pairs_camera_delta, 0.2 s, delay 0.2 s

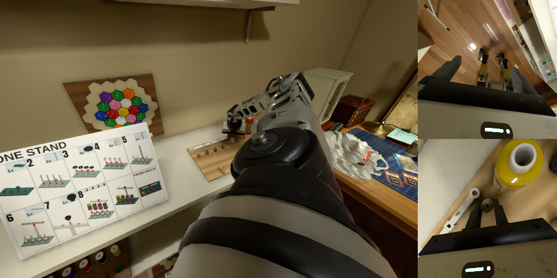R 129 -7 852, 7 49 87, 99 9 -13, 27. L -334 241 50, 0 81 58, 41 -53 74, 110. Base. Head -66 35. Camera 535, 0 -81 -58

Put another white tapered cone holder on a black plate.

R: position x=-24 y=-40 z=-61 rotation rx=-0.1 ry=-0.1 rz=+0.0 grip=-10 | L: position x=+0 y=+0 z=+0 | base forward=+0 left=+0 turn_left=+0.0 | head pan=+0.1 tilt=+0.0
